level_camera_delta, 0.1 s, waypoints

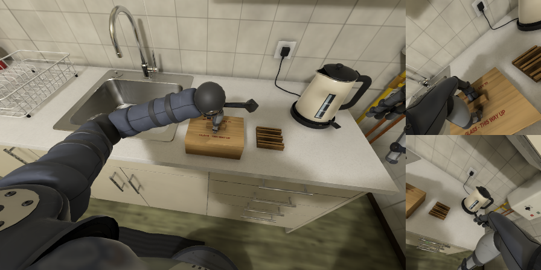R 344 239 210, 0 100 0, 35 0 93, 96, tips 15 -12 123, 21 106 124, 4 106 125, -13 107 122, -28 104 102. L 47 434 416, 0 100 0, -14 0 -99, 30, tips 15 -23 124, 23 -68 125, 7 -69 125, -10 -40 60, -22 -40 54. Camera 531, 0 76 65, 100 0 0

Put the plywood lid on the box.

R500500500 L500486500500500500507t500504500i502497500m500499500r500500503l500500505
